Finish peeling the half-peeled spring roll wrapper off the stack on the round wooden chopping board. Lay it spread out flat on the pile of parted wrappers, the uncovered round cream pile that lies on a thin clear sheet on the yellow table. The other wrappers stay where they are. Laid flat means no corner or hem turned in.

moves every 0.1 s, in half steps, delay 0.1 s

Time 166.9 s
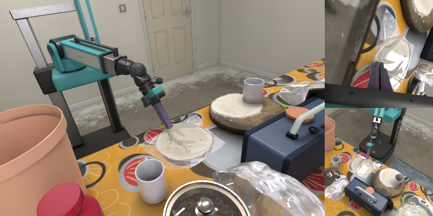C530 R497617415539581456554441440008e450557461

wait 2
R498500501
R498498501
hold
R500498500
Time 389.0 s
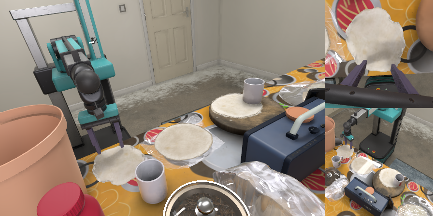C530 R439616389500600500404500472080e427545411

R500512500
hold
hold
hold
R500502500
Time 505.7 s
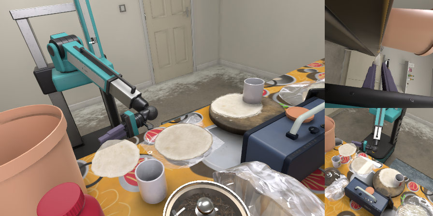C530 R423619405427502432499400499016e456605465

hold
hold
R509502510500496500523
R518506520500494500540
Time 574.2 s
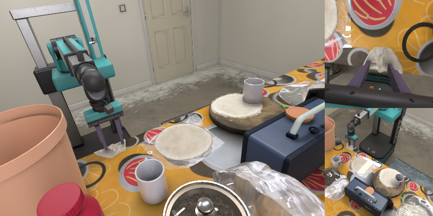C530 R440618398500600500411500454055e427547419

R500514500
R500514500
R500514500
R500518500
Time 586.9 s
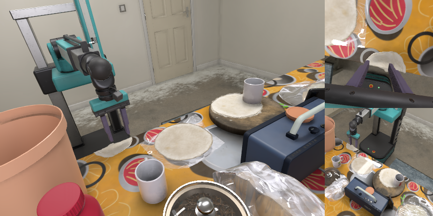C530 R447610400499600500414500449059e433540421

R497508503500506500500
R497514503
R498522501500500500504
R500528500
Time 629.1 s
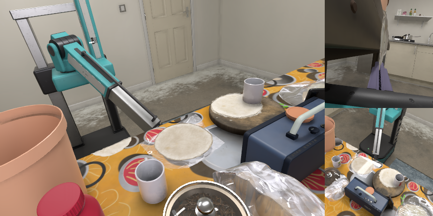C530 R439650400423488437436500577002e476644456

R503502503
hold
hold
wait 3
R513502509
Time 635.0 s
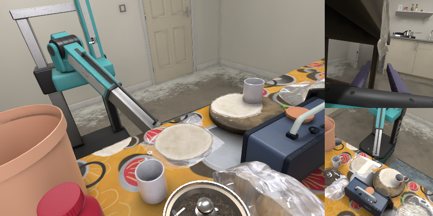C530 R438659401423491437436500577049e476649456

hold
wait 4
R493498496501500498500
R485498492503500497500
R483496490503500497500
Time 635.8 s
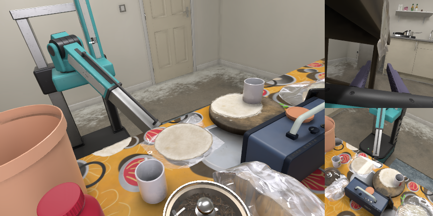C530 R438659401423492437436500577049e475649456

R483494492503500497497
R486492494503500495500
R490490494503500495495
R495488495
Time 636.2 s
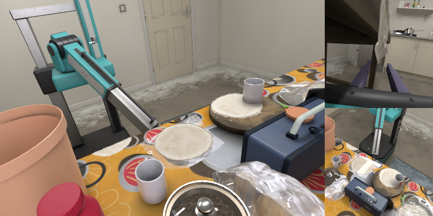C530 R434658399423496436436500577049e472645455

R495486497
R497482497502500499500
R498478499502500499496
R498476499
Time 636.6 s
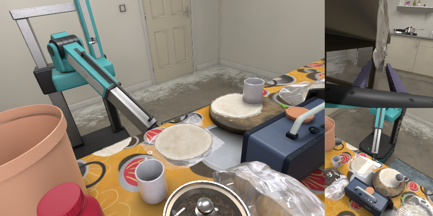C530 R433655398423497436436500577044e471642455

R498478501
R500484500
hold
R500500500499500498500
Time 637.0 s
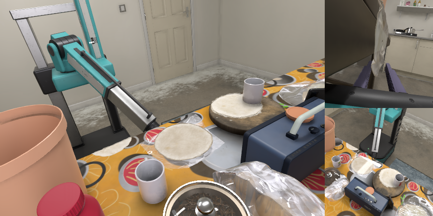C530 R433650398423498436436499577040e470637455

hold
R500500500500500500500
hold
R500500500500500500460
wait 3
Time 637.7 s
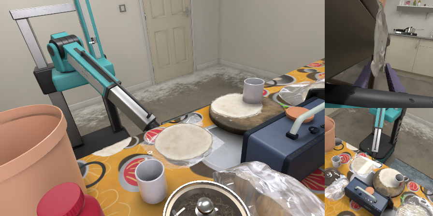C530 R433650398423498436436500577040e470637455

hold
hold
hold
hold
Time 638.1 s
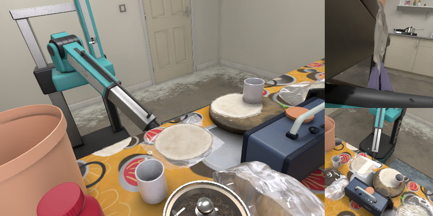C530 R433650398423498436436500577002e470637455

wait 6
R500502500
R500506500
R499510502
R499510502
R499510502
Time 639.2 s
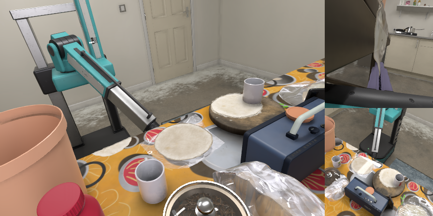C530 R433651398423498436436500577002e470638455

R499510502
R499512502
R499510502
R500508500
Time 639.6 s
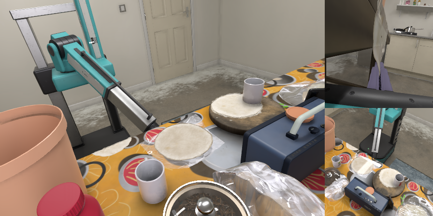C530 R432653399423498436436500577002e470640455

R500504500
hold
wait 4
R500498500
R500494500
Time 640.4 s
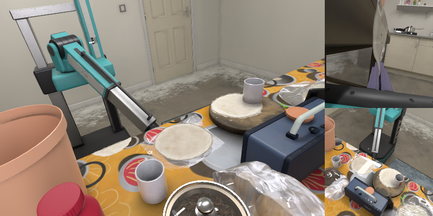C530 R432654399423498436436500577002e470640455

hold
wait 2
R500498500500500500540
R500500500500500500540
R500500500500500500540
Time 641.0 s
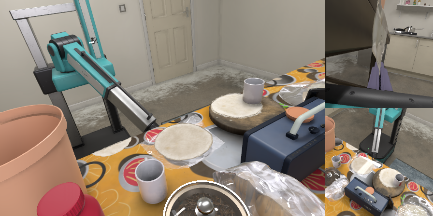C530 R432653399423498436436500577002e470640455

R500500500500500500540
R500500500500500500540
R500500500500500500529
hold
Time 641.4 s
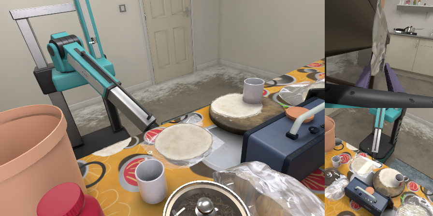C530 R432653399423498436436500577042e470640455

hold
hold
hold
hold
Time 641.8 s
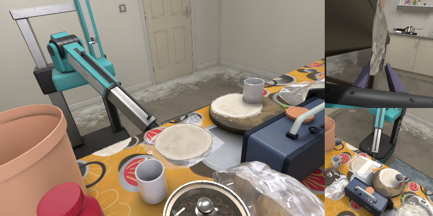C530 R432653399423498436436500577042e470640455

hold
hold
hold
hold
R504510501500500500504
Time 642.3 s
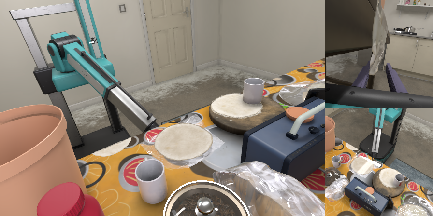C530 R432653399423498436436500577044e470640455

R509520504500500500508
R510524506
R510524506500500500504
R509524504
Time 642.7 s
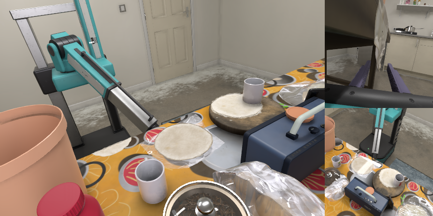C530 R434657400423498436436500577052e471643456

R509524504500500500504
R508524506
R508524506
R505516503
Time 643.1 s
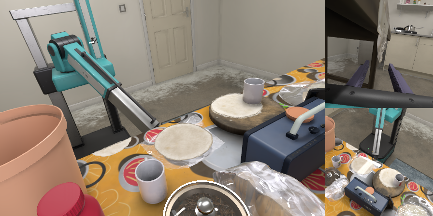C530 R435661401423498436436500577060e473648456

hold
hold
hold
hold
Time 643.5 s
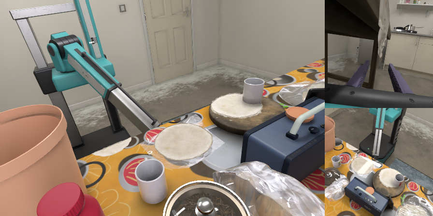C530 R436664401423498436436500577060e474649457

R483498490500502500500
R467498480500504500497
R459496474
R462496477501502502500
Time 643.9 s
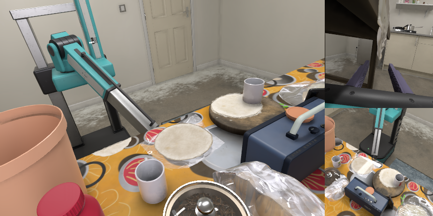C530 R433663399422498438437500578060e472649454

R468494482499502502500
R475492484499502502494
R480490487499502502500
R483488490
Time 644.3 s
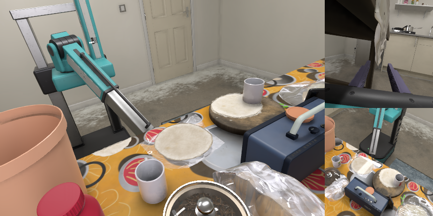C530 R426662395421497439439500579052e466649450

R488482493497500503500
R490476494495500505497
R490474494495500505500
R493474496495500505500
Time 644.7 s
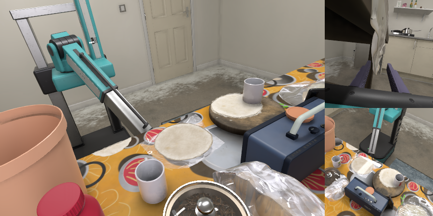C530 R423658393421493439439500579049e463648448

R495474497
R498476499497500505497
R498478499497500505500
R499482498497500503500
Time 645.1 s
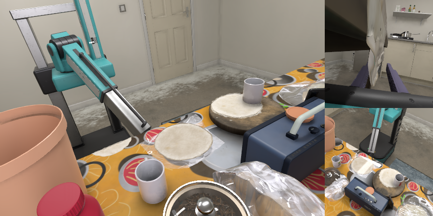C530 R422653393421489439439500579046e462645448

R500482500
R500482500499500502500
R500482500499500502500
R500486500499500502497
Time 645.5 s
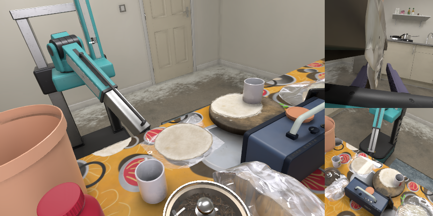C530 R422649393421487440439500579046e462643448

R500492500
hold
hold
hold
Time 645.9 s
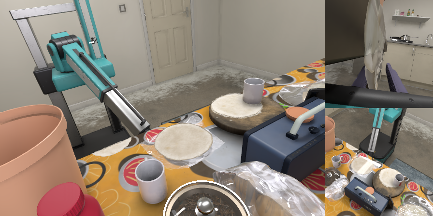C530 R422648393421486440439500579043e462642448

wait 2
R500500500500500500460
R500500500500500500460
R500500500500500500478
hold
